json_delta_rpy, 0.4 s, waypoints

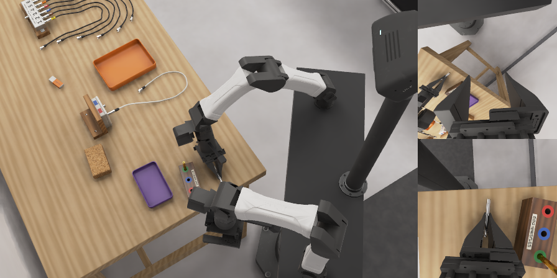R 386 6 14, -24 39 -89, 85 52 -1, 8. L 286 246 195, 5 -1 -100, 3 100 -1, 75. Camera 238 673 1577, 11 -45 -88, -99 -15 -5

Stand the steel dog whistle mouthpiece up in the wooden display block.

{"right": {"position": {"x": 0.0, "y": -6.7, "z": 4.2}, "rotation": {"roll": -2.7, "pitch": -1.8, "yaw": 3.0}, "grip": 0.00}, "left": {"position": {"x": -3.4, "y": 30.3, "z": 0.2}, "rotation": {"roll": -0.1, "pitch": 0.0, "yaw": -1.6}}}
